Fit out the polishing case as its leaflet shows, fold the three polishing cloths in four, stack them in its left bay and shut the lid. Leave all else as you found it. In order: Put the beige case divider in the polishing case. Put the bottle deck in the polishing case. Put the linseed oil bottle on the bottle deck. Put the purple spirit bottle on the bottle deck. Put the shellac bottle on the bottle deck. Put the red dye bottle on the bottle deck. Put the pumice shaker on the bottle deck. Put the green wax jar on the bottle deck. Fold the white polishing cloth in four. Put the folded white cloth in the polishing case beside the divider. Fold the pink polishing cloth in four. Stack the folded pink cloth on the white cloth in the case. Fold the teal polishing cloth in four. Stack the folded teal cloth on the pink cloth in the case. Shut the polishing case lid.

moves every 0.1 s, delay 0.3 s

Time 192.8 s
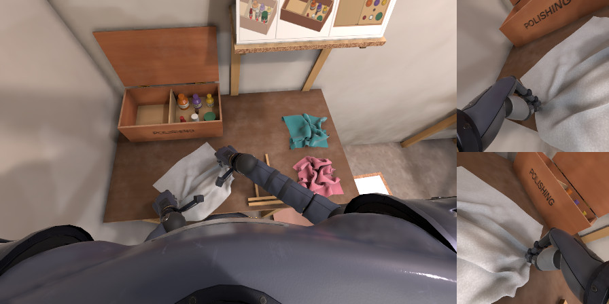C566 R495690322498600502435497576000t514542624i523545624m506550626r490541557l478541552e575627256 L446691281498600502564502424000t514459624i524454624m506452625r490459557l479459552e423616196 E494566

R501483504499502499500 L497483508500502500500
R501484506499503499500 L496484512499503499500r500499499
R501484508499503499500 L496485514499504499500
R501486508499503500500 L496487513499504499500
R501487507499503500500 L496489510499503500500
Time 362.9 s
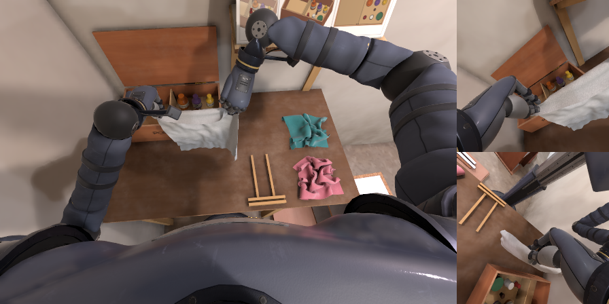C566 R503617341470592525484521404000t518550624i527554627m505539618r490542556l478541551e588567320 L448617337498598521509521403000t514462626i524450626m506447626r490457556l478458551e411621251 E494566

R513504504 L513504504
R520508507 L521508506
R524512508 L524512507
R519519504 L519519503499500500500
R510525498 L509525497
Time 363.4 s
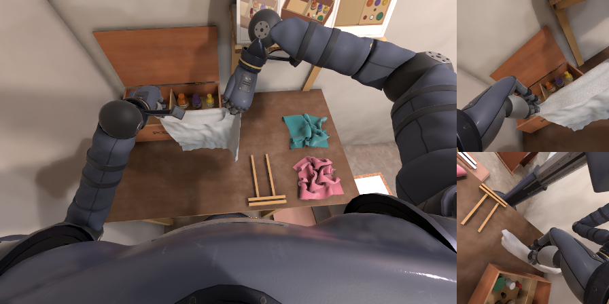C566 R507618342470592525484521404000t518550624i527554627m505539618r490542556l478541551e592568318 L452618338498598521509521403000t514462626i524450626m506447626r490457556l478458551e415622253 E494566

R500528491e502510495 L500528491499500500500
R494527487e499509497 L493528487499500500500
R490524482 L490524482499500499500
R489521480 L489521480498500499500
R489519478 L489519479
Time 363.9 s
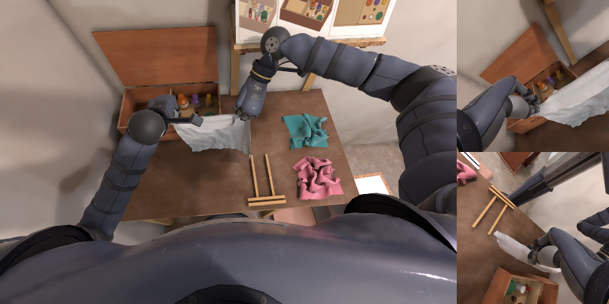C566 R513630341470592525484521403000t518550624i527554627m505539618r490542556l478541551e594573315 L458630337498598519509519402000t515462626i524450626m506447626r490457556l478458551e416624245 E494566

R489519478 L488519478499500500500
R490519477 L489519477498500500500
R491519477 L491519477
R494520477 L494520477498500500500
R497521477 L497521477
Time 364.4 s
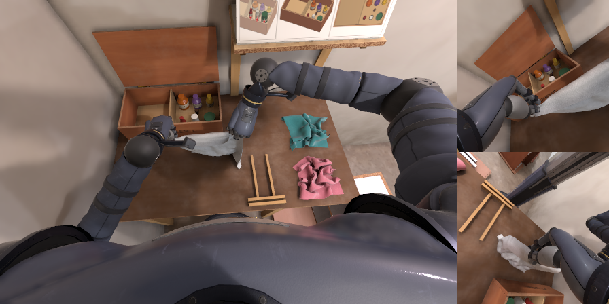C566 R507642330470592525484521404000t518550624i527554627m505539618r490542556l478541551e593579313 L452642326499599516509516402000t515462626i524450626m506447626r490457556l478458551e409622229 E494566

R498521477 L498521478e493491476
R499521477 L498522477499500500500
R498521476 L497522477498500500500
R498521477 L497521477498500500500
R497521477e499510494 L497521477
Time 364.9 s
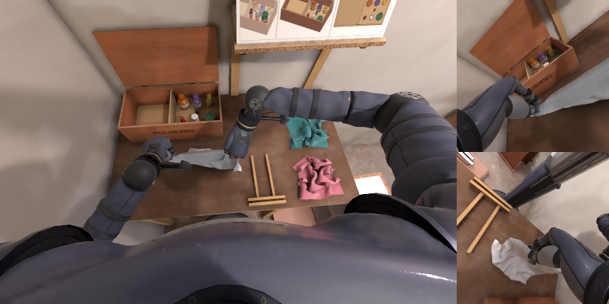C566 R504653318470592525484521404000t518550624i527554627m505539618r490542556l478541551e592586310 L449653314499599514509514401000t515462626i524450626m506447626r490457556l478458551e406617216 E494566

R498521476e498510494 L497522477499500500500
R498521477e498511493 L498521477498500500500
R498521477 L498521477
R498521477 L497521477499500500500
R498521477 L497521477499500500500
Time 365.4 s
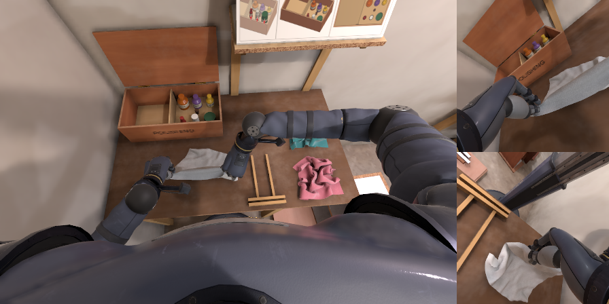C566 R503665305470592525484521404000t518550624i527554627m505539618r490542556l478541551e592592306 L448664302499599511509511401000t515462626i524450626m506447626r490457556l478458551e405612204 E494566

R498521477 L498521477499500500500
R498521477 L498521478499500500500
R498521477 L498521478498500500500
R498521477 L497521478
R499519481 L498519480499500500500
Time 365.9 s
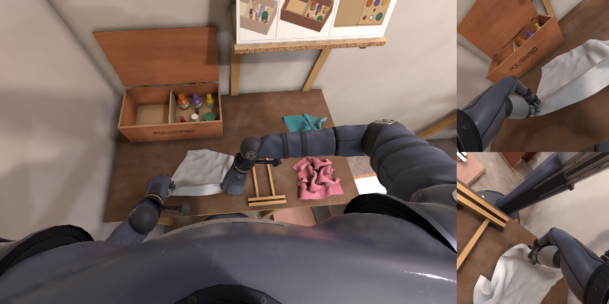C566 R502676293470592525484521404000t518550624i527554627m505539618r490542556l478541551e590599301 L447676289499600509509509401000t515462626i524450626m506447626r490457556l478458551e407608194 E494566

R500517484 L499517484498500500500e503497493
R500513488 L500513489e501499498
R500509492 L500510493499500500500
R500505497 L501505496
hold
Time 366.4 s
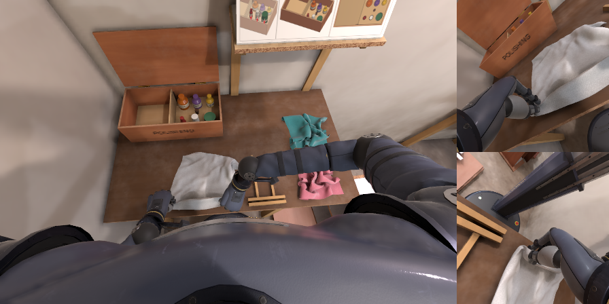C566 R501686283470592525484521404000t518550624i527554627m505539618r490542556l478541551e588605296 L446686279499600506509506401000t515462626i524450626m506447626r490457556l478458551e409606190 E494566

L500500500
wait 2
Rt505541472i490475488m499493495 Lt502484495
Rt502528484i493483493m500501500r500499502l500499501 Lt501491496i499501499m500501498r500501502l500501501
Rt499498497i496499497m501517505r500498506l501498505 Lt501504498i500490500m501491499r500501504l501502505
Rt498481501i498512499m501524506r500497506 Lt501512499i501483501m500484500r500504507l501502507
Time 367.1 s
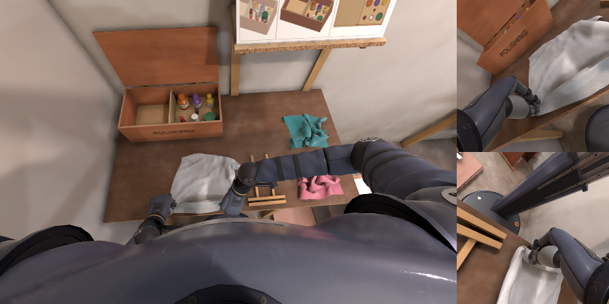C566 R501688281470592525484521404000t518551624i527554627m505539618r490543556l478541551e588605295 L446688278499600505509505401000t515462626i524450626m506447626r490457556l478458551e409606189 E494566

Rt498473501i500514499m501526507r500499507l500499503 Lt500515499i500481499m500485500r500502507l501501506
Rt496467503i499511498m502532508l500500502 Lt500511500i500488499r500501505
Rt497482500i499505499m501516502r500501503 Lt500504500i499496499m500497500r500499503l500500502
Rt499496500m500504500r500500502l500500502 Lr500500502
Rt500503500i499499500m500496499l500500502
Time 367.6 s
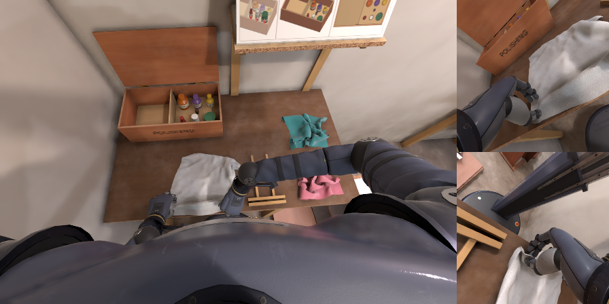C566 R501688281470592525484521404026t516527624i525569626m506567625r490540564l478539556e588605295 L446688278499600505509505401029t515475624i524431625m506431625r490460564l479461558e409606189 E494566

Rm500496500
Rl501500502
hold
hold
hold
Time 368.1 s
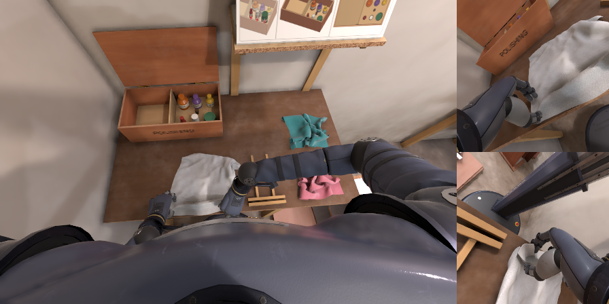C566 R501688281470592525484521404031t515524624i523570625m507570625r490540566l479539559e588605295 L446688278499600505509505401030t515476624i523431625m506430625r490460566l479461559e409606189 E494566

R502490500500502499500 L501492500
R503481500500504499500 L502484501500499500500
R503477501500504499500 L502481502500498500500
R503477501500504498500 L502481502
R503477501499504498500 L502481502500498500500
R502479500499504499500 L502483502
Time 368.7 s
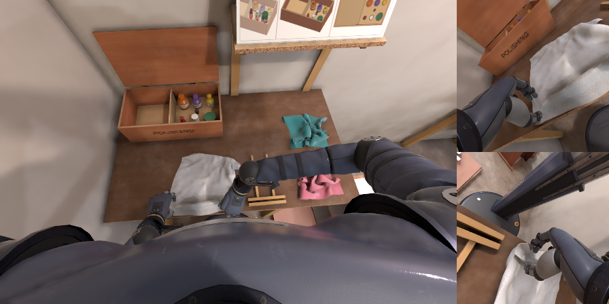C566 R502683281471592526481521404031t515524624i523570625m507570625r490540566l479539560e591603296 L446684278499600505510505401030t515476624i523431625m506430625r490460566l479461559e409605188 E494566

R502487500500503499500 L502489501
hold
hold
hold
L499500501
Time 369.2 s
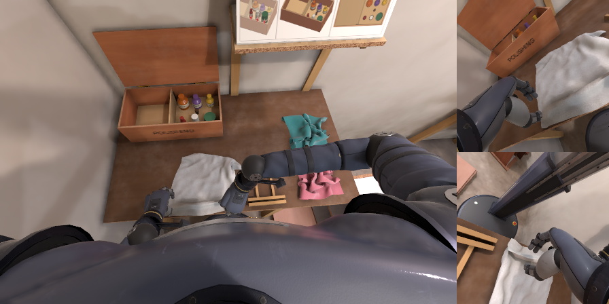C566 R504673282475593527475521405031t515524624i523570625m507570625r490540566l479539560e593601297 L447676279499600505512506401030t515476624i523431625m506430625r490460566l479461559e408603187 E494566

L496499505499499500500e501503502
L490497512498499501500e506506503
L484494519498499502500e513509503
L479492523498499502500e518512503
L476489526498500501500e521514504
L475486525499501500500e522515505
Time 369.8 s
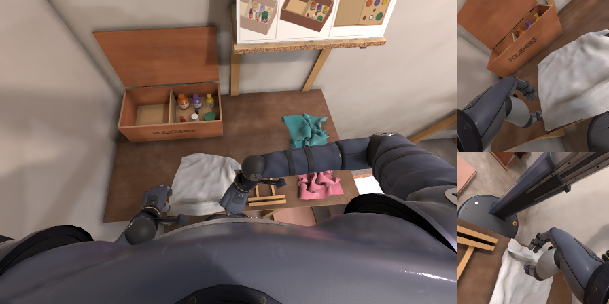C566 R504674282476593527475521405031t515524624i523570625m507570625r490540566l479539560e593601297 L443674283498600503513504401030t515476624i523431625m506430625r490460566l479461559e411606188 E494566

L477484522500502499500e523513505
L480484517501503499500e521512505
L485486513501503499500e518509505
L490490509501502499500e513507504
L494495504501501499500e507503502
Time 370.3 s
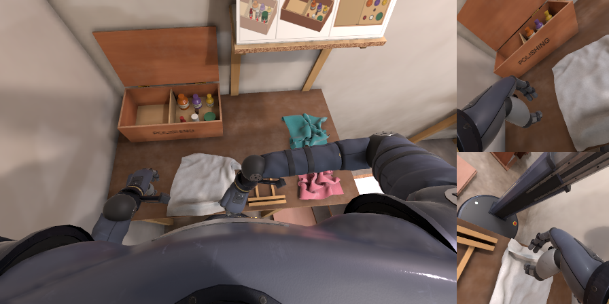C566 R503673282475593527475521405031t515524624i523570625m507570625r490540566l479539560e593601297 L431667295498600502511502401030t515476624i523431625m506430625r490460566l479461559e422613191 E494566

hold
hold
hold
hold
R498499500500501500500
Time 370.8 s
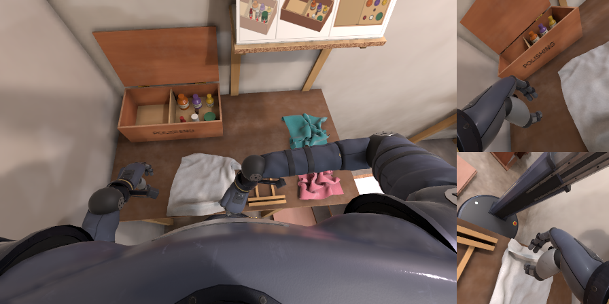C566 R503673282475593527475521405031t515524624i523570625m507570625r490540566l479539560e593601297 L428664298500600503509503400030t515476624i523431625m506430625r490460566l479461559e425615192 E494566

R493498500500505501500
R488496500500509502500
R485494501499513502500e497512488 L500500500
R481492502499517502500e497516482
R479490504498522503500e496519479
R478488506497527504500e496520475
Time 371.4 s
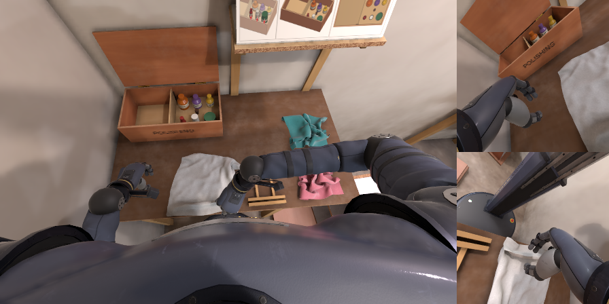C566 R499672282477593529464520409031t515524624i523570625m507570625r490540566l479539560e592604294 L428664298500600503509503400030t515476624i523431625m506430625r490460566l479461559e425615192 E494566

R478487509496531504500e495521471
R480486513495535505500e494521467
R485486517494539506500e495520462
R491486521492542506500e495519458
R499488524491544506500e495517456
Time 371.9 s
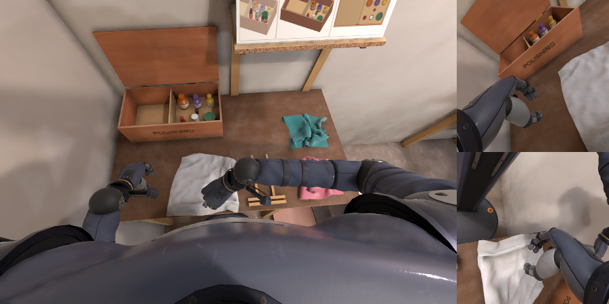C566 R488665286488594532422511439031t515524624i523570625m507570625r490540566l479539560e589614281 L428664298500600503509503400030t515476624i523431625m506430625r490460566l479461559e425615192 E494566

R507492526490546506500e495515454
R516494527490548507500
R525498526491548506500
R533501524492547505500
R538504521493545505500
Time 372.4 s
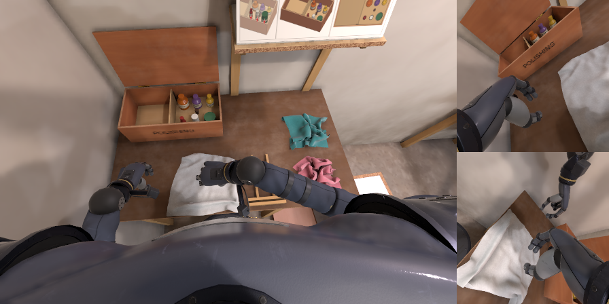C566 R489660299499598519401496516031t515524624i523570625m507570625r490540566l479539560e587623257 L428664298500600503509503400030t515476624i523431625m506430625r490460566l479461559e425615192 E494566

R542505518494542504500e497499458
R544506513495539503500e498496463
R544506510497535502500e498495466
R541506506498529501500e497495470
R535504503499523501500e497496476
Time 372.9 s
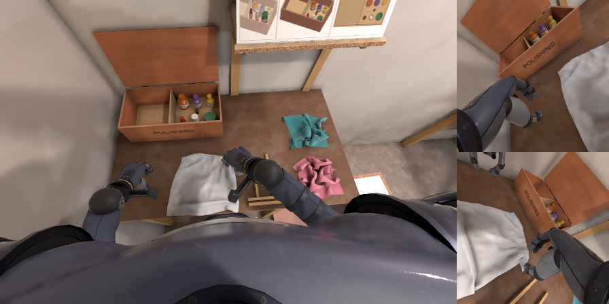C566 R510662309499600505444495583031t515524624i523570625m507570625r490540566l479539560e585623235 L428664298500600503509503400030t515476624i523431625m506430625r490460566l479461559e425615192 E494566

R527503501500518500500e498496482
R518502500500512499500
R509501500500506499500
hold
hold
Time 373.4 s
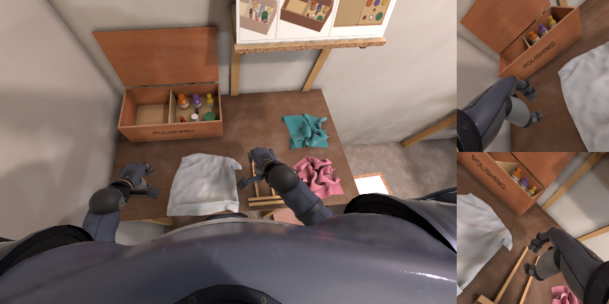C566 R527664310499600503481497598031t515524624i523570625m507570625r490540566l479539560e584621223 L428664298500600503509503400030t515476624i523431625m506430625r490460566l479461559e425615192 E494566

R495504498500500500500t500496500i500504500m500504500 L503503501500501500500t500504500i500496500m500497500
R491508495500501500500 L507507502500502500500m500496500
R486512491500503500500 L512512503500504500500m500497500
R482515489500504500500 L515516503500505500500
R480516489500504500500 L515518503500505500500
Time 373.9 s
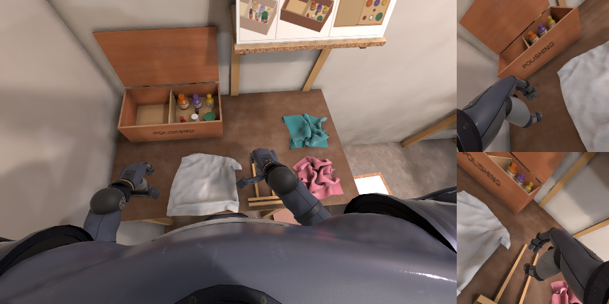C566 R525666309499600503484497599036t515521624i523573625m507573625r490540566l479539560e581621222 L429666298500600503508503400035t515478624i523428625m506428625r490460566l479461559e425615193 E494566

R480516489500504500500e484503495 L516518503500505500500
R480517489500504500500e491503501 L516517504500505500500
R481517489500504500500e493503505 L516517504500505500500
R480517489500505500500e493503506 L517517504500505500500
R480517489500505500500e492504507 L516518504500504500500
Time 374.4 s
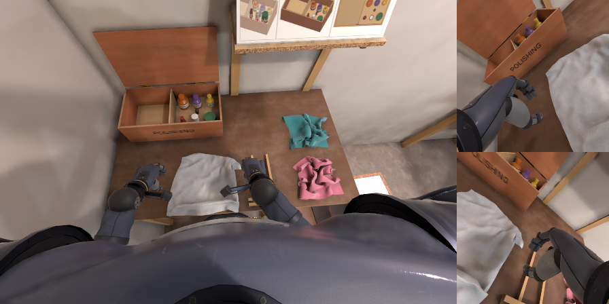C566 R515674304500600503491497600038t515520624i523574625m507574625r490540566l479539560e572622218 L438675300500600503498503400038t515479624i523427625m506427625r490460566l479461559e428617196 E494566

R482518490499504500500e493504508 L513519503500504500500
R485520491499503500500e496504510 L510520502500503500500
R490520495500502500500e501504513 L506519501500502500500
R496519497e501503510 L504517500
R499515499 L501513500
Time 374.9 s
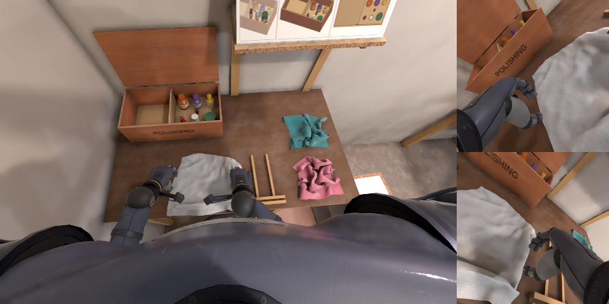C566 R506684298500600503499497600038t515520624i523574625m507574625r490540566l479539560e569624222 L445685302500600503491503400038t515480624i523427625m506427625r490460566l479461559e430620200 E494566

R500511499 L500509500
R500506500
R500502500 L500502500
hold
Rt500500501
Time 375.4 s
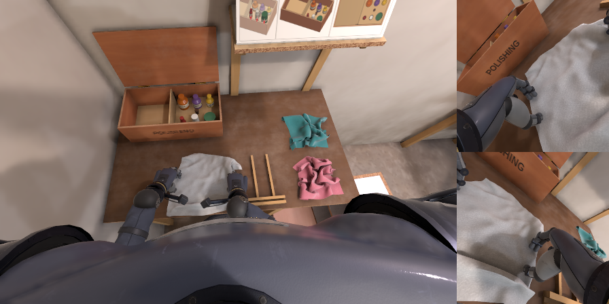C566 R504691298500600503500497600038t515520624i523574625m507573625r490540566l479539560e568625225 L446691302500600503490503401038t515480624i523427625m506427625r490460566l479461559e430621202 E494566

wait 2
Rt501504500i500497500m500497500 Lt500495500i500503500m500504500
Rt501506500i500496501m500496501 Lt500494500i500504500m500505500
Rm500496500 Li500504500m500505500
Rt500505500i500495500m500495500 Lt501495500i500504500m500505500
Rt500505500i500493500m500495500 Lt501495500i500504500m500505500
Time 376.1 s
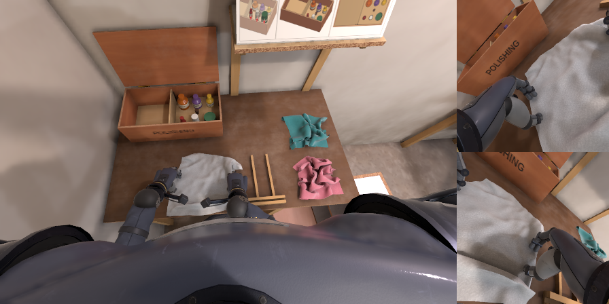C566 R504691298500600503500497600035t515522625i523572625m507572625r490540566l479539560e568625225 L446691302500600503490503401035t515479624i523428625m506429625r490460566l479461559e430621202 E494566

Rt500505499i500493499m500495500 Li500504500m500505500
Rt500505500i500494500m500495501 Lt500495500i500504500m500505500
Rt500504500i500494500m500495500 Lt500495500i500504500m500505500
Rt500504500m500495500 Lt500495500i500504500m500505500
Rt500505500i500494500m500495500 Lt500495500i500505500m500505500
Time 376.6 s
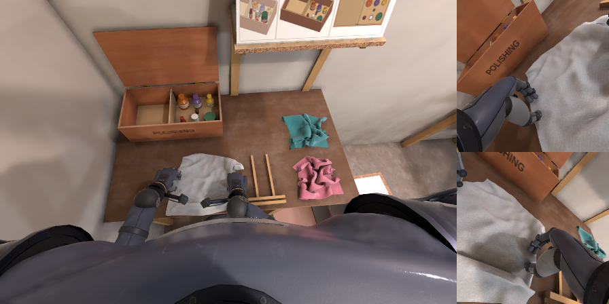C566 R504691298500600503500497600019t515530624i523563625m507565625r490540566l479539560e568625225 L446691302500600503490503401022t515473625i523435625m506437625r490460566l479461559e430621202 E494566

Rt500505500i500494500m500495500 Lt500494500i500505500m500505500
Rt500505500i500494500m500495500 Lt500494500i500505500m500505500
Rt500506499i500493499m500495500 Lt500494500i500505500m500505500
Rt500506499i500493498m500495500 Lt500494500i500505500m500505500
Rt500507499m500495500 Lt501494500i500505500m500505500
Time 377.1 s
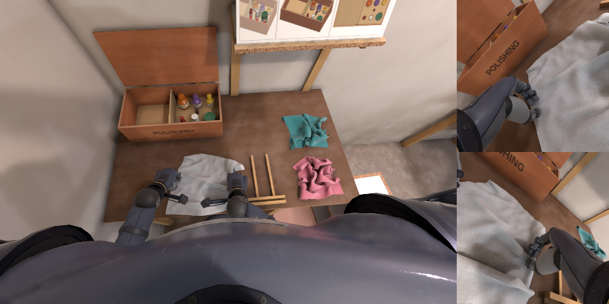C566 R504691298500600503500497600006t515535625i523555626m507557625r490540566l479539560e568625225 L446691302500600503490503401008t515467625i523442625m506445625r490460566l479461559e430621202 E494566

Rt500502499i499496499m500495500 Lt501493500i500505500m500505500
Rt500504499i499499500m500499500 Lt501492499i500506499
Rt500509498i498496499m499497499r500500499l500500499 Lt500492499
Rt501514496i498494498m499496498r500500497l500500497 Lt501493498m500504498r500500499
Rt501513496i498494498m499495498 Lt501489496i498505498m499506497r500500497l500500498
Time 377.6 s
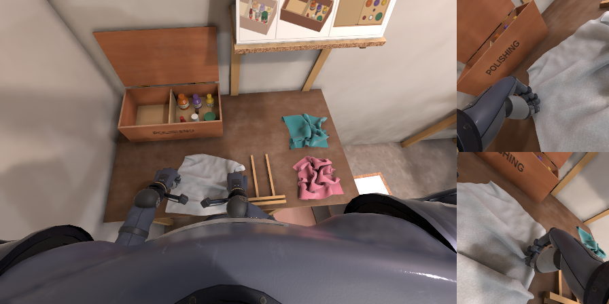C566 R504691298500600503500497600001t515536625i524551626m507552626r490540566l479539560e568625225 L446691302500600503490503401000t515460626i524449626m506451626r490460566l479461559e430621202 E494566

Rt501513496i498493498r500500497l501500497 Lt501485495i498507497l501500497
Rr500500497 Lr500500497
Rr500500497l501500498 Lm500506497r500500497l501499497
Rr500500497l500500498 Lr500500497
Rr500500497l500500498 Lr500500497l500500498
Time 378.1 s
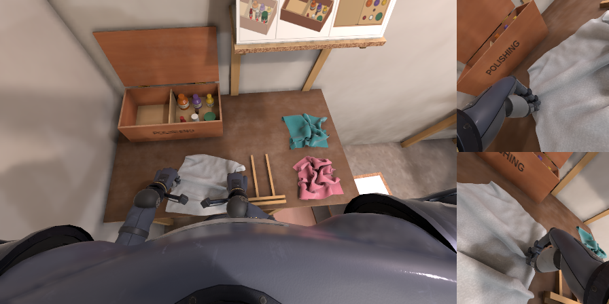C566 R504691298500600503500497600000t515539625i524550626m506551625r490540563l479539556e568625225 L446691302500600503490503401000t515458625i524452625m506452626r490460563l479461557e430621202 E494566

Rl500500498 Lr500500497l500500498
Rr500501498l500501498 Ll500500498
L500501499r500499498l500499498
Rr499501498l500501499 L500496500
Rr499501499l500501499 L500491501r499499499l500499499
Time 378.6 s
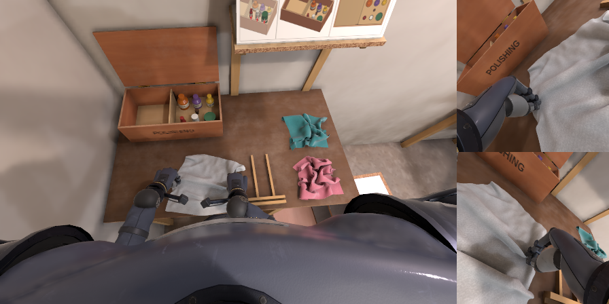C566 R504691298500600503500497600000t515539625i524550626m506551625r491540558l479540553e568625225 L446691302500600503490503401000t516457625i525451625m507453626r491460559l479460553e430621202 E494566

L500492502r499499499l500499499
Rr500502499l500501499
Lr500499499
Lt499500499i498499500m499496500r500499500l500500501
Rr500501499 Lr500500504l501501503
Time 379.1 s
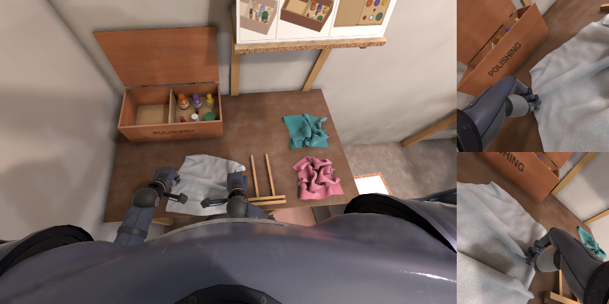C566 R504691297500600503500497600000t515539625i524550626m506551625r490542556l478542551e568625225 L446688302500600503490503401000t516456625i525451625m507453626r490459557l478458551e430621201 E494566

Li499500500m500497500r500501503
L501499502500501500500t499504501i500497501m501494501l500501502
L502499503t499515501i501486501m501483501r500500502l500500502
L503499505499502500500t499524500i500478500m501479501r500500502l501502503
L503499507499503500500t500521499i499481500m499479500l501502504
L503499507499504500500i499487499r500500502
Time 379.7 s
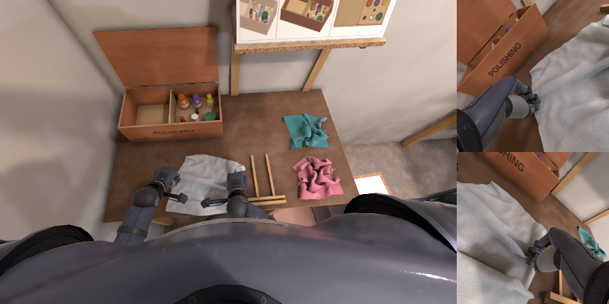C566 R504691297500600503500497600000t515539625i524550626m506551625r490543556l478542551e568625225 L446688303500600503489503401000t516459625i524447626m507447626r490459560l478460554e430621202 E494566

L503499506500503500500m499494499r500500502
L502500504500502500500r500500502l500500501
L502500503r500500502
L502499502500501500500r500500502l500499501
hold
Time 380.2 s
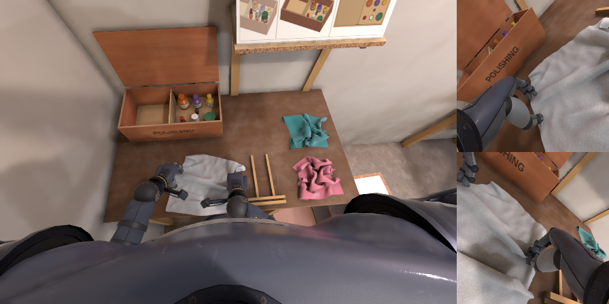C566 R504691297500600503500497600000t515539625i524550626m506551625r490543556l478542551e569625225 L448688306500600502484502401044t515482625i524424626m506424625r490459563l479462558e428622206 E494566

L500500501
Lr500501501
hold
hold
hold
hold
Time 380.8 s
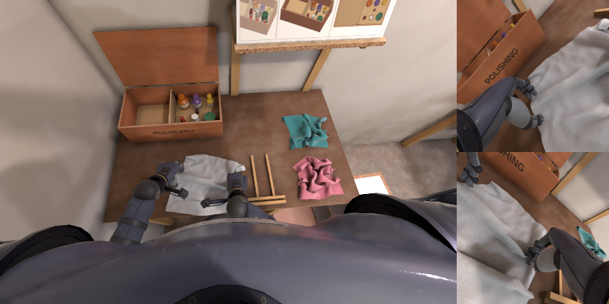C566 R504691297500600503500497600000t515539625i524550626m506551625r490543556l478542551e568625225 L448688307500600502483502402045t515483625i524423626m506423625r490460566l479461560e427622206 E494566

hold
L500504500
L500508500
L501509500
L501508500
L500505500
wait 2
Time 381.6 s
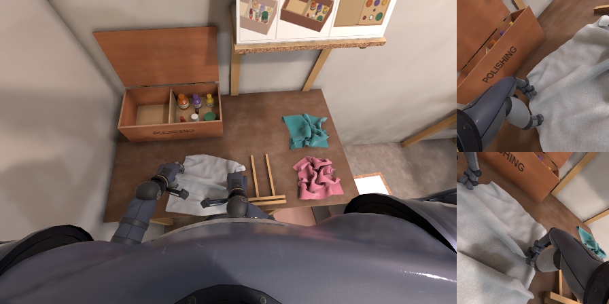C566 R504691297500600503500497600000t515539625i524550626m506551625r490543556l478542551e568625225 L448691307500600502483502401045t515483625i524423626m506423625r490460566l479461560e428623207 E494566

Lt500496500i500505500m500504500
Lt500495500i500506500m500505500
Li500506500m500505500
Lt500495500i500507500m500505500
Lt500495500i500507500m500505500
Lt500495500i500507500m500505500
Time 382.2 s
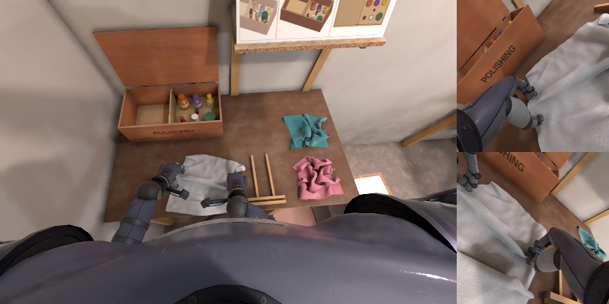C566 R504691298500600503500497600000t515539625i524550626m506551625r490543556l478542551e568625225 L448691307500600502483502401038t515481625i524428626m506427625r490460566l479461560e427623207 E494566

Lt500494500i500507500m500505500
Lt500494499i500507499m500505500
Lt500494499i500507499m500505500
Lt500494500i500506500m500505500
L500502500i500505500m500505500
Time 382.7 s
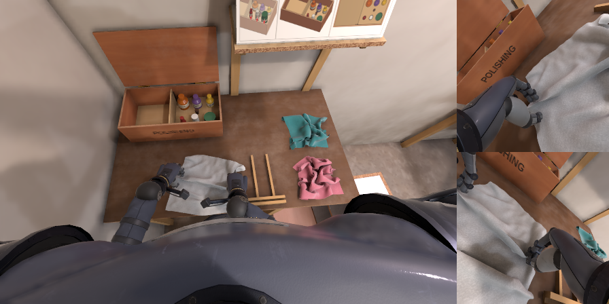C566 R504691298500600503500497600000t515539625i524550626m506551625r490543556l478542551e568625225 L448691307500600502483502401024t515477625i524439626m506435625r490460566l479461560e427623207 E494566

Lt500496500i500505500m500505500
Lt500494500i500506500m500505500
Lt500494500i500505499m500505500
Lt500494500i499505499m500505500
Lt500493500m500505500
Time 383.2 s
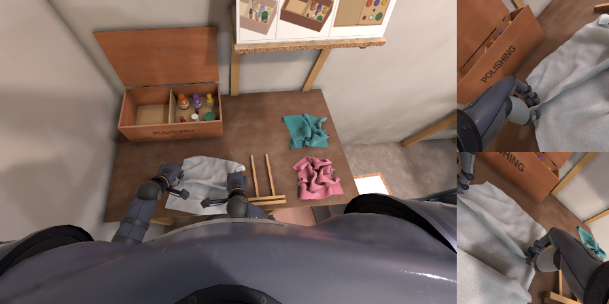C566 R504691298500600503500497600000t515539625i524550626m506551625r490543556l478542551e568625225 L448691307500600502483502402010t515470625i524447626m506443625r490460566l479461560e427623207 E494566

Lt500493500m500505500
Lt501496499m500506499
Lt501491498i499504499m500504498r500500499
Lt501486496i498506498m500506497r500500497l500500498
L500503499499500500500t501484495i498506497m499506496l501500497
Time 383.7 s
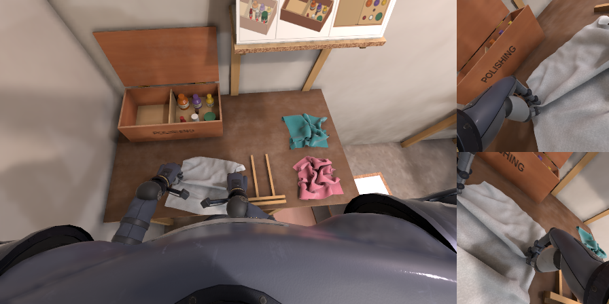C566 R504691298500600503500497600000t515539625i524550626m506551625r490543556l478542551e568625225 L448691307500600502483502402000t514466626i524452625m506449626r490460566l479461560e427623207 E494566

Lr500500497
Lr500500497l501499497
Lr500500497
Lm500506497r500500497l500500498
R501501500 L499502499r500500497l500500498
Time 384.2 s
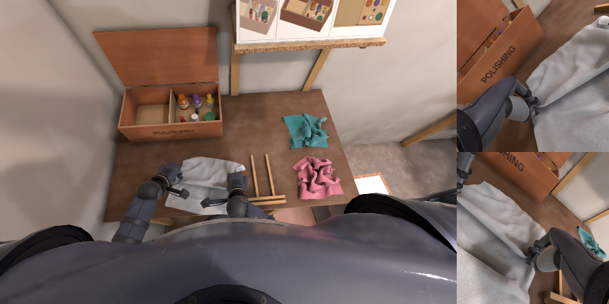C566 R504691297500600503500497600000t515539625i524550626m506551625r490543556l478542551e568625225 L448691307500600502483502401000t514466625i524453624m506450626r490460562l479460556e427623207 E494566

R501497500e504500503 L499497499l500500498
R501491500e507500505 L499491498r500499498l500499498
R500483500e509500507 L500483497r500499498l500499498
R500478500500501500500e507500505 L500477494
R501476499 L499475491500499500500r499499499l500499499
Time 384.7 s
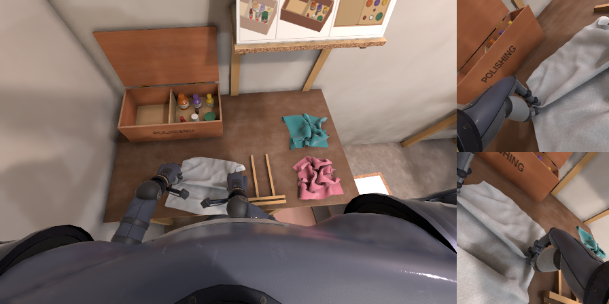C566 R504689297500600503500497600000t515539625i524550626m506551626r490543556l478542551e570625225 L448689307500600501483501401000t514466625i524454624m506450626r490460558l479460553e427622206 E494566

R501476499499500500500 L498476489500498500500
R500476499 L499476489500497500500r500498499
R500476499499498500500 L500477489500497500500
R500476499499497500500 L500477489500496500500
R500476498499496500500 L500476489500495500500
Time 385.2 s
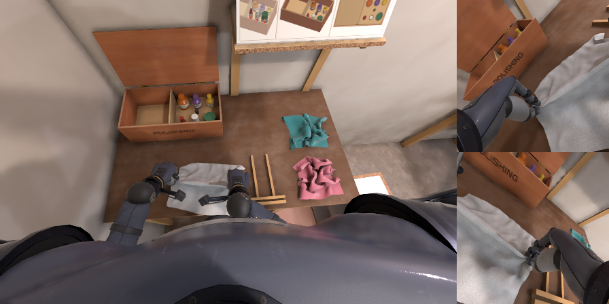C566 R505677297500600502500498600000t515539625i524550626m506551626r490543556l478542551e572625226 L448676302500600501485501401000t514466625i524454624m506450626r490458556l478458551e427619200 E494566

R500476498500495500500 L500476488499495500500
R500476498500495500500e501499498 L500477488499495500500
R500477498499495500500 L500477489499495500500e501494490
R500477498499495500500 L500477489499496500500e494494492
R500479499500496500500 L499480490499496500500e496495493
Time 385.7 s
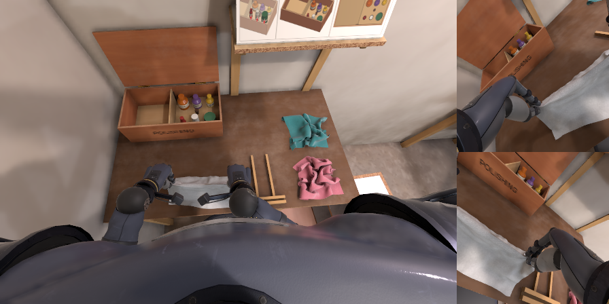C566 R505664296500600501493499600000t515539625i524550626m506551626r490543556l478542551e573625225 L448664296500600501494501400000t514466625i524454624m506450626r490457556l478458551e431616192 E494566

R500482499500496500500 L500483491499497500500e502496493
R500487499 L501487494500498500500e504497495
R500491499499498500500 L501491496500498501500e503498496
L500495498e502499498
R500499500
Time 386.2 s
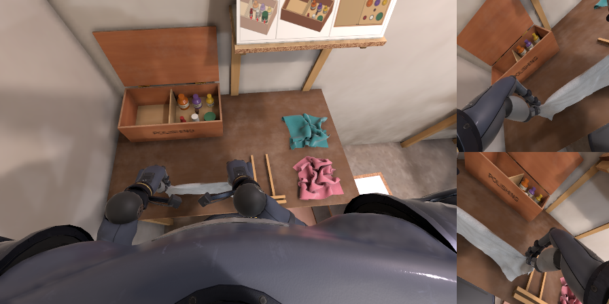C566 R505653295500600500485500599000t515539625i524551626m506551626r490543556l478542551e574625227 L448653291500600500501500400000t514466625i524454624m506450626r490457556l478458551e431613188 E494566

hold
hold
hold
hold
hold
